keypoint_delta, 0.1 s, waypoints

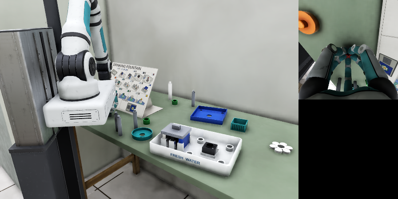R -245 471 1152, 0 100 0, 95 0 -33, 11, tips 0 -14 144, 12 -5 143, 7 10 143, -9 12 145, -11 -4 142. Base. Camera 506, -1 34 94, 100 4 0

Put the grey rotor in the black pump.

R510450490504500499496500501t500520485i474510478m484477478r520475475l523509481 B500500500
